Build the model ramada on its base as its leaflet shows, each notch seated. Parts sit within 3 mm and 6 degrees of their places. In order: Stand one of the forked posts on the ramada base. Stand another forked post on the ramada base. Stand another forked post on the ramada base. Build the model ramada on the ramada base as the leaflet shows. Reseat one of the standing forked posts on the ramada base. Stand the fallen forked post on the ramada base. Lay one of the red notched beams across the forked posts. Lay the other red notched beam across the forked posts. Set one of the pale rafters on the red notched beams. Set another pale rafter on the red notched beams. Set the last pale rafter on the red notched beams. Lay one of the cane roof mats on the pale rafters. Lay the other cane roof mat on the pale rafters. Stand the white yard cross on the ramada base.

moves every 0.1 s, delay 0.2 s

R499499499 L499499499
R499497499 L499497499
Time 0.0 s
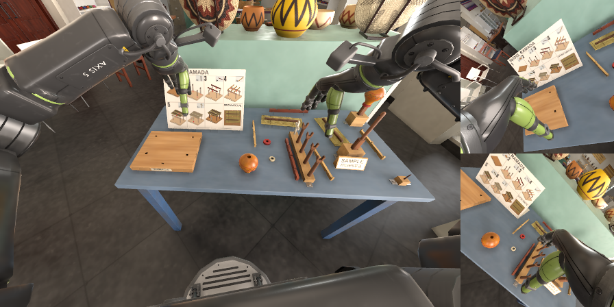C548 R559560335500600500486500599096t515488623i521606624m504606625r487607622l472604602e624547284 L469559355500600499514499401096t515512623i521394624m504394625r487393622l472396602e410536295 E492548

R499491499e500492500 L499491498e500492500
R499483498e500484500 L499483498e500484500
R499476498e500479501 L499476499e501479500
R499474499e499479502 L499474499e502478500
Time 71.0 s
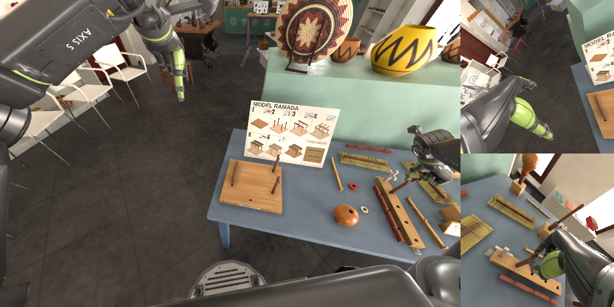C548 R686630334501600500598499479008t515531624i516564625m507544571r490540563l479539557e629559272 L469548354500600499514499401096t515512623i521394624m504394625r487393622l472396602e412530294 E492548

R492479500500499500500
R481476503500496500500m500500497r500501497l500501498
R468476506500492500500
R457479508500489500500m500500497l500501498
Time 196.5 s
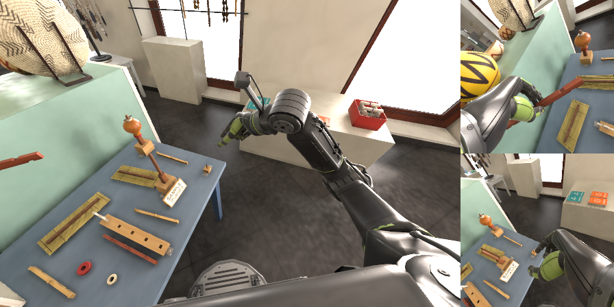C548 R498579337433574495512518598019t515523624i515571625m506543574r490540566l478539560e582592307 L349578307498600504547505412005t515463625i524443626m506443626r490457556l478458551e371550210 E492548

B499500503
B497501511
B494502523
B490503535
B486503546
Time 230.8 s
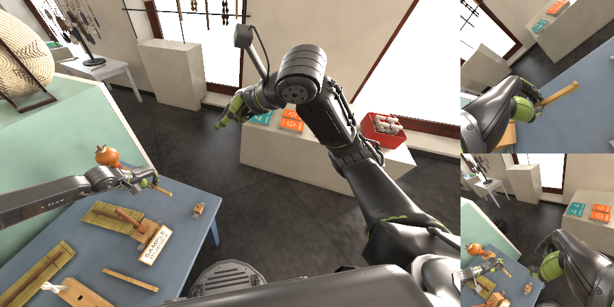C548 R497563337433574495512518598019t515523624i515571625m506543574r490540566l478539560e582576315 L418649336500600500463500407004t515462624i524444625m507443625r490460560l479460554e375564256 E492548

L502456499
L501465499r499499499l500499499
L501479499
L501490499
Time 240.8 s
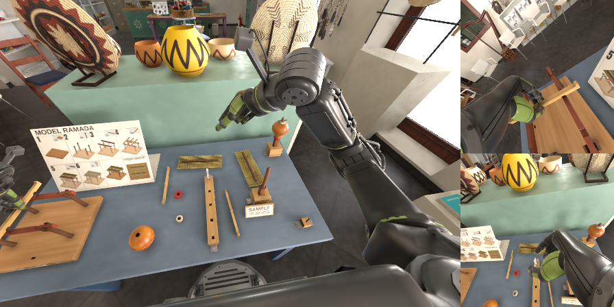C548 R498564337433574495512518598019t515523624i515571625m506543574r490540566l478539560e582577314 L328624301495600500598504520004t515462624i525444625m507443625r490457556l479460553e369556232 E492548

L500505499
L501505499
L501505499
L501505499
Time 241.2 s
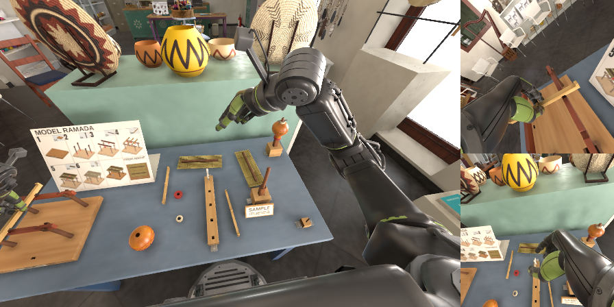C548 R498564337433574495512518598019t515523624i515571625m506543574r490540566l478539560e582577314 L328627300496600499598504521004t515462624i525444625m507443625r490457556l479460553e369557233 E492548

L501504499
L501502499
L501500499
hold
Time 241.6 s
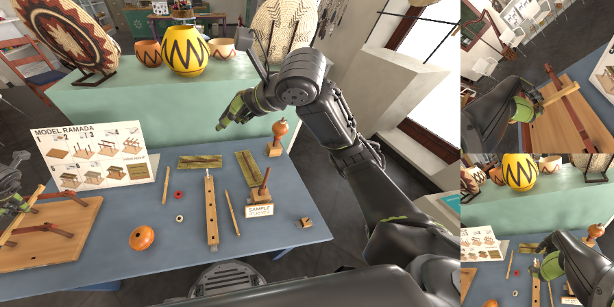C548 R498564337433574495512518598019t515523624i515571625m506543574r490540566l478539560e582577314 L328630300496600499598504521004t515462624i525444625m507443625r490457556l479460553e369557234 E492548

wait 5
L501497499t501492497i499505498m500504498l500501501
Lt501500500i500501500m500501500l500500501
Lt500502500i500498500m500498500l500499500
Lt500503500i500495500m500495500l500499500
L501498499t500509500i500489500m500489500r500501502l500500501
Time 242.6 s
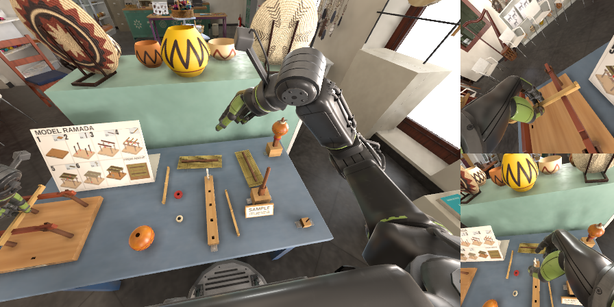C548 R498564337433574495512518598019t515523624i515571625m506543574r490540566l478539560e582577314 L328629300496600499598504521005t515464624i525444625m507443625r490457556l479461553e369557234 E492548

L501496499i499490500m500491500r500502505l501501504
L502489499t500506500i499494500m499496500r500501504l501501504
L503482499r500503504l500500504
L506473501r500502504
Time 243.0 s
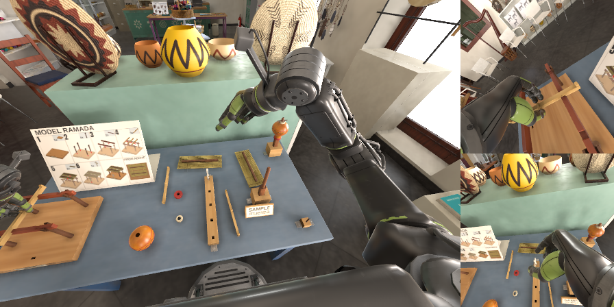C548 R498564337433574495512518598019t515523624i515571625m506543574r490540566l478539560e582577314 L328629300496600499598504521019t515470625i525437625m507435625r490457557l478460554e369557234 E492548

L513467505l500500502
L526471512
L539482519r500500502
Re499500501 L546493523499501499500e502498523
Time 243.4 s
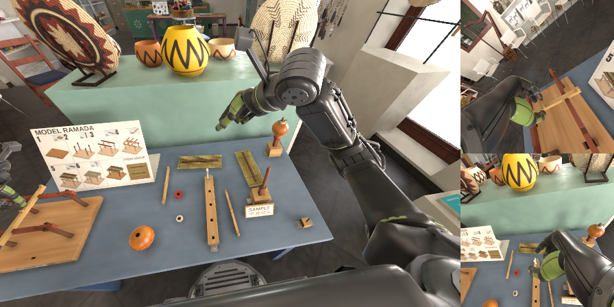C548 R498564337433574495512518598019t515523624i515571625m506543574r490540566l478539560e583577314 L330619301495600499598505521025t515473624i524433625m506434625r490460563l478461559e369556232 E492548

L548502523e503497527
L547507523500501499500r500499501e505500528
L547510522e507503530
L547512521500501499500e509506532
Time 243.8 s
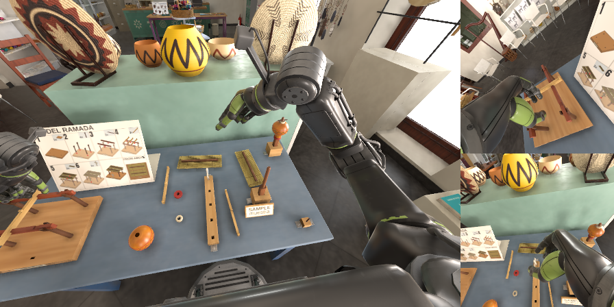C548 R498564337433574495512518598019t515523624i515571625m506543574r490540566l478539560e582576315 L346614309496600499598504520025t515473624i524433625m506434625r490460565l478461559e370554241 E492548

L547512522
L547512522500501499500
L547511522
L547512522500501499500
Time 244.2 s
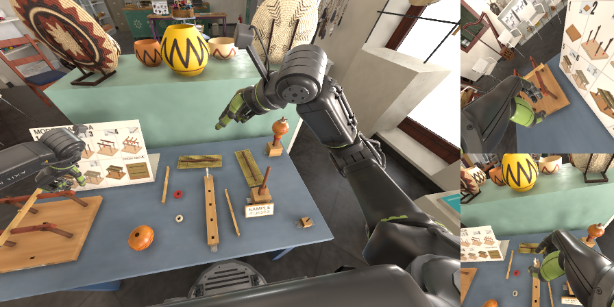C548 R497563337433574495512518598019t515523624i515571625m506543574r490540566l478539560e582576315 L369620321497600499598503519025t515473624i524433625m506434625r490460566l479461559e374556254 E492548

L546512522500501499500
L546512522501501499500
L546512521501501499500
L547513521500502499500
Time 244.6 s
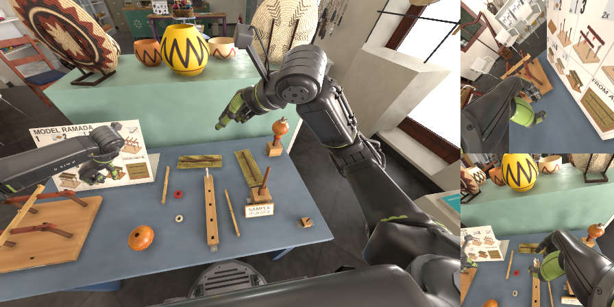C548 R497563337433574495512518598019t515523624i515571625m506543574r490540566l478539560e582576314 L387625330498600499598502518025t515473624i524433625m506434625r490460566l479461559e381560270 E492548

L547514522
L545517521
L542519519501501499500
L533519515
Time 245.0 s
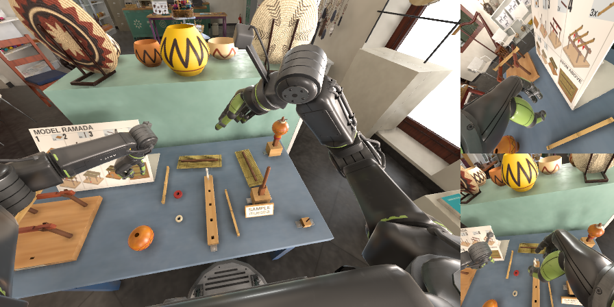C548 R497563337433574495512518598019t515523624i515571625m506543574r490540566l478539560e582576314 L409632341499600499599501516025t515473624i524433625m506434625r490460566l479461559e394565284 E492548

L522517510
L511513504
L504508501
hold
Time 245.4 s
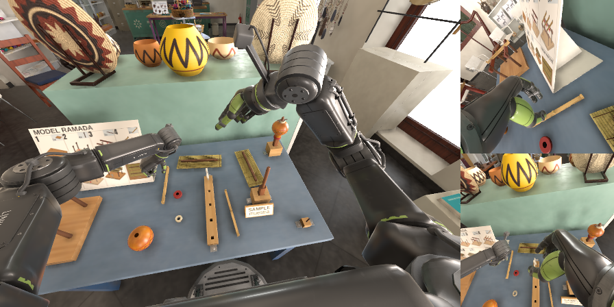C548 R497563337433574495512518598019t515523624i515571625m506543574r490540566l478539560e581576314 L424641348500600499599500515025t515473624i524433625m506434625r490460566l479461559e407571292 E492548

L500500499
hold
hold
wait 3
L499499499
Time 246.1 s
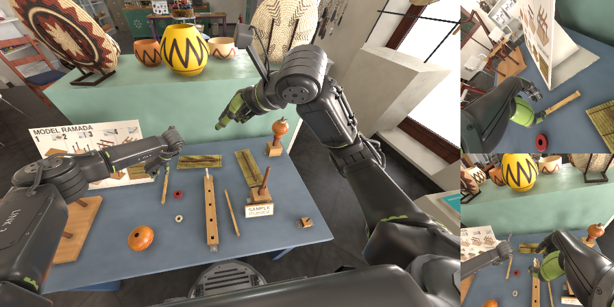C548 R497563337433574495512518598019t515523624i515571625m506543574r490540566l478539560e582576314 L425643349500600500599500515025t515473624i524433625m506434625r490460566l479461559e408572293 E492548

hold
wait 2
L499508497t500497499i500502500
L498518496t500492498i499504499m500503499r500500498l500500499
L498528495t500497500i500501500m500501500r499500500l501500500
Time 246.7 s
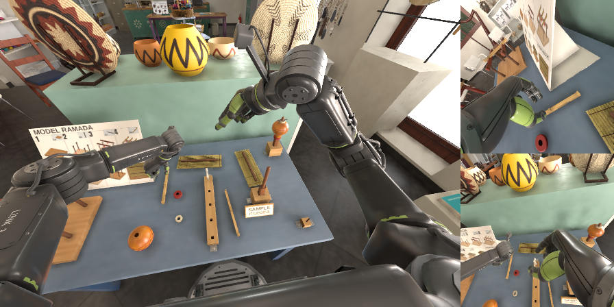C548 R497563337433574495512518598019t515523624i515571625m506543574r490540566l478539560e582576314 L425643349500600500599500515025t515473624i524433625m506434625r490460566l479461559e408572293 E492548

L499532496t500494499i499503499m500503499r500500499l500500499
L499529497t500504501i500499500m500499501r500500501l500500501
L500522498
L500513499r500500501
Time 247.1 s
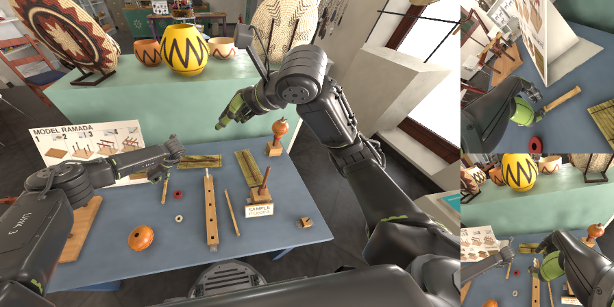C548 R497563337433574495512518598019t515523624i515571625m506543574r490540566l478539560e582576314 L424655347500600500599500515018t515468624i524436625m506435624r490460565l479461559e410577292 E492548

L500506499
hold
hold
hold
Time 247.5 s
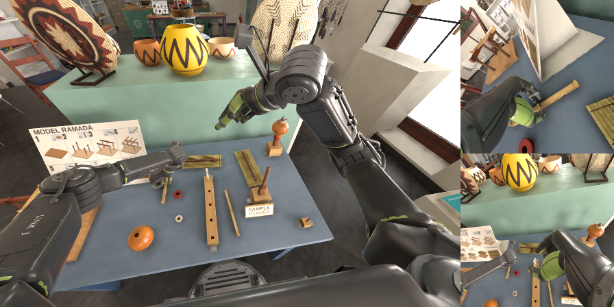C548 R497563337433574495512518598019t515523624i515571625m506543574r490540566l478539560e582576314 L424662347500600500599500515022t515472624i523435625m506435625r490460566l478461560e412581292 E492548

L500499499
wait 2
Lt500495500i500503500m500505500
hold
Lt500495500i500503500m500505500
Lt500496500i500503500m500505500
Lt500496500i500503500m500505500
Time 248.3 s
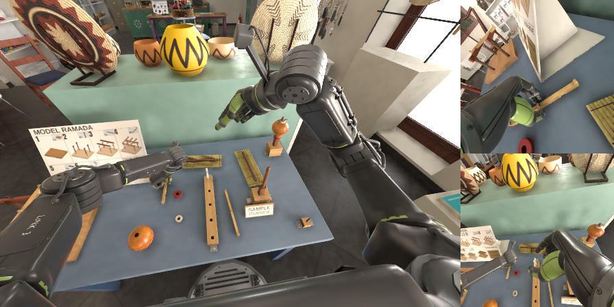C548 R497563337433574495512518598019t515523624i515571625m506543574r490540566l478539560e582576314 L424662347500600500599500515016t515469624i523437625m506438625r490460566l478461560e413581292 E492548

Lt500496500i500503500m500505500
Lt500496500i500503501m500505500
Lt500501500i500503501m500500499
Li500505500m500500499
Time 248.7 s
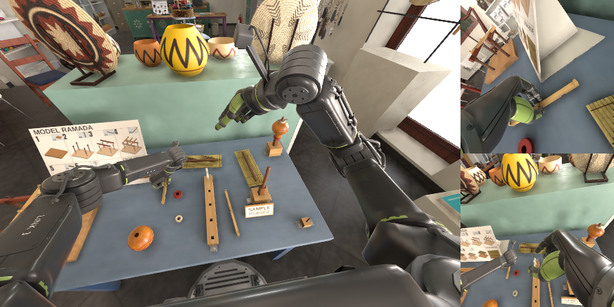C548 R497563337433574495512518598019t515523624i515571625m506543574r490540566l478539560e582576314 L424662347500600500599500515008t515465625i523440625m506443626r490460566l478461560e413581292 E492548

Li500507499
Lt500498500i500504500
Lt500490498i499503499m500503499r500500499l501500499
Lt501483494i499504497m500506497r500500497l501500497
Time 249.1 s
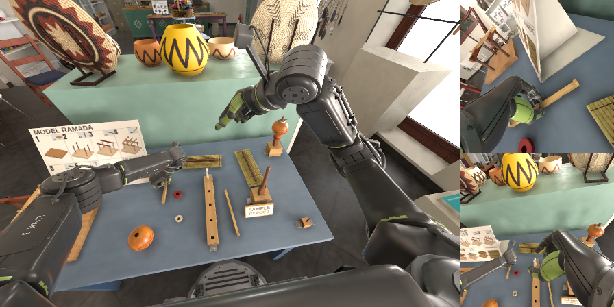C548 R497563337433574495512518598019t515523624i515571625m506543574r490540566l478539560e582576314 L424662347500600500599500515008t515466625i524445626m506443625r490460566l478461560e413581292 E492548

Lt502480492i498507496m499508496
L500495499t502483493i498509496r500500497l501500497
L500487499t502484494i498510496m499509496r500500497l501499497
L500476499
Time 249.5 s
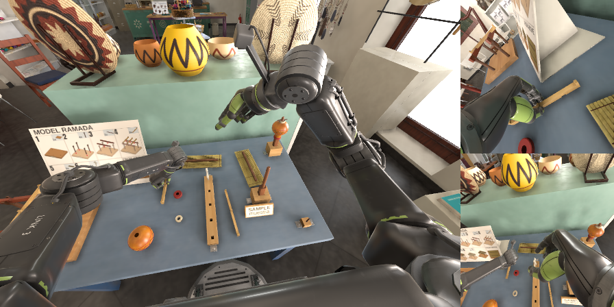C548 R497563337433574495512518598019t515523624i515571625m506543574r490540566l478539560e582576314 L424662347500600500599500515004t515463624i524444626m507444625r490460564l479461558e413581292 E492548

L500466499r500500497l500500498
L499457499r500500497l500500498
L496451498
L492449496e485468499
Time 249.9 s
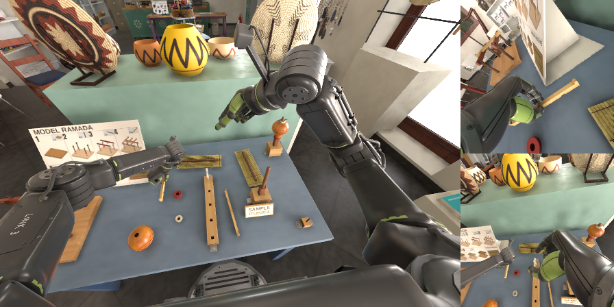C548 R497563337433574495512518598019t515523624i515571625m506543574r490540566l478539560e582576314 L424655347500600500599500515004t515463624i524444625m506444625r490460561l479460555e409576292 E492548

L487449493r500499498l500499499e484461497
L479453489500500501500e480455491
L470460485e477460486
L462469482r499499499l500499499e473474477
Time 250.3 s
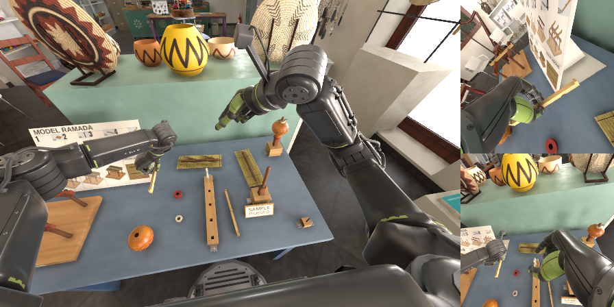C548 R497563337433574495512518598019t515523624i515571625m506543574r490540566l478539560e582576314 L421634346500600500599500515004t515463624i524444625m506444625r490460558l479460553e401562291 E492548

L457477480499499500500
L454487478
L452493478500500501500r500498499
L452497478
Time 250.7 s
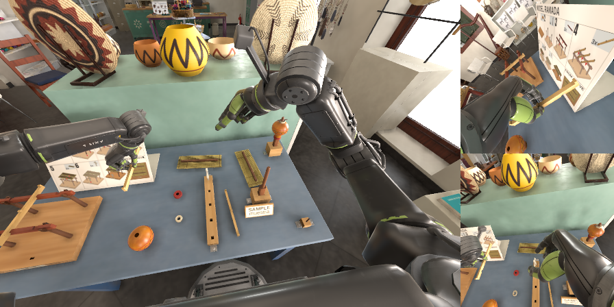C548 R497563337433574495512518598019t515523624i515571625m506543574r490540566l478539560e582576314 L404617338499600500599501515004t515463624i524444625m506444625r490458556l478459551e389549281 E492548

L453498478499500501500
L453498478
L453498478500500501500
L453499478
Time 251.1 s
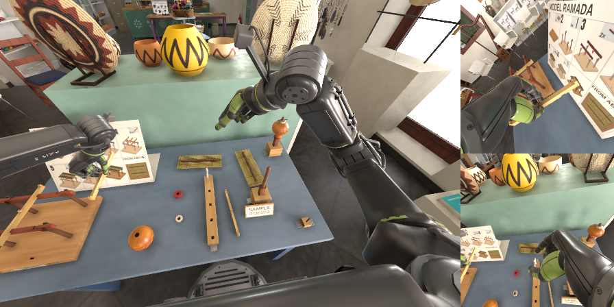C548 R497563337433574495512518598019t515523624i515571625m506543574r490540566l478539560e582576314 L383616329498600499599502515004t515463624i524444625m506444625r490457556l478459551e379549265 E492548

L453499477500500502500
L453499477
L453498478
L453498478
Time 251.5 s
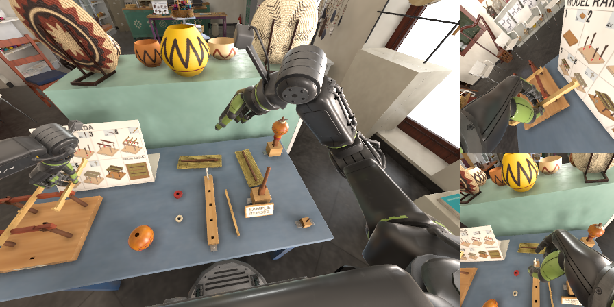C548 R497563337433574495512518598019t515523624i515571625m506543574r490540566l478539560e582576315 L365616321498600499599502515004t515463624i524444625m506444625r490457556l478459551e372550251 E492548

L453498478
L453499477
L453500477500499502500
L453502477
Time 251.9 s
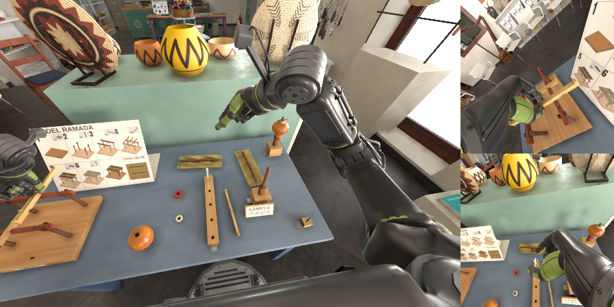C548 R497563337433574495512518598019t515523624i515571625m506543574r490540566l478539560e582576315 L343616311497600499599503515004t515463624i524444625m506444625r490457556l478459551e370551239 E492548

L454505478
L460508481
L470511486
L483511491
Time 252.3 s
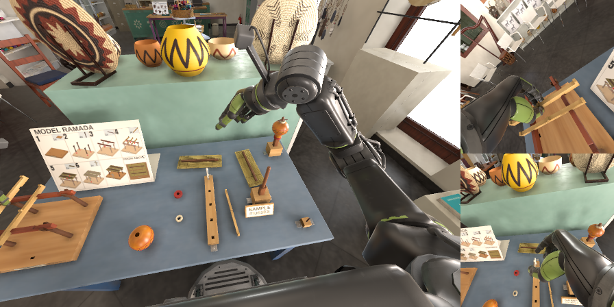C548 R498563337433574495512518598019t515523624i515571625m506543574r490540566l478539560e582576315 L319618300496600499599504516004t515463624i524444625m506444625r490457556l478459551e369553233 E492548

L494508496
L499504499
L501501499
hold
